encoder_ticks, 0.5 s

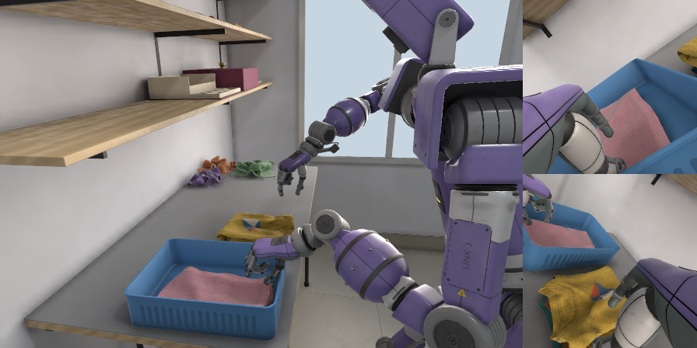R joints 43 91 -45 128 67 -25 10, 402 -268 163, 11 8 -99, 81 57 14, 28, tips 15 17 124, 15 77 125, 6 44 74, -10 40 66. L joints 21 19 -38 123 153 67 -132, 443 75 78, 36 1 -93, -93 -3 -36, 18, tips 15 -24 125, 15 -70 126, 6 -43 75, -10 -40 66. Torso joints 453. Base. Camera 291 750 569, 19 -93 -32, -98 -19 -3
2538,3083,1533,3500,2806,1766,2165,28,15,17,124,15,77,125,6,44,74,-10,40,66,2291,2268,1616,3449,3789,2814,546,18,15,-24,125,15,-70,126,6,-43,75,-10,-40,66,453,0,0,2048

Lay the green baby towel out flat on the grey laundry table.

2537,3081,1532,3498,2805,1766,2165,27,15,17,124,14,76,125,6,44,75,-10,40,66,2288,2264,1617,3509,3777,2852,517,23,15,-20,125,14,-74,126,6,-43,75,-10,-41,65,454,0,0,2048
